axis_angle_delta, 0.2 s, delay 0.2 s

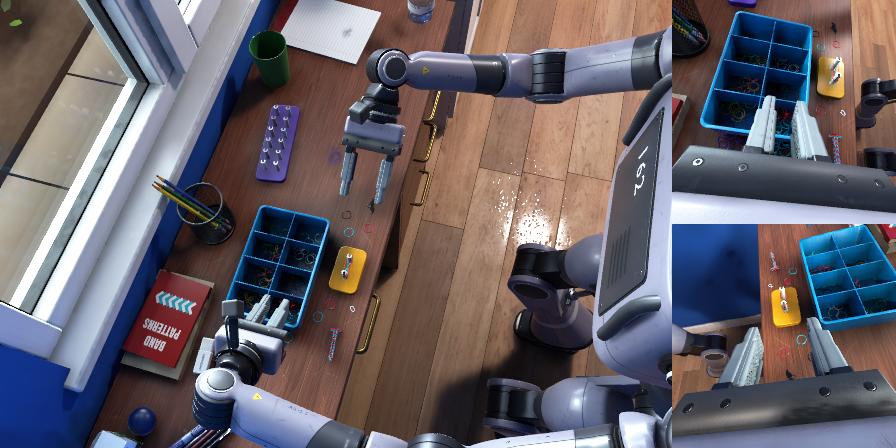R 506 -51 851, 0 83 -56, 100 0 0, 50. L 589 178 836, 2 -78 -63, -100 -2 -1, 21. Camera 349 366 1730, 19 -36 -91, -95 -29 -8

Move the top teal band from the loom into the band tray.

right position: 0.0 0.0 0.0
left position: -0.1 2.5 4.8; rotation: -0.99 0.13 0.08 1.9; gripper: 7.0
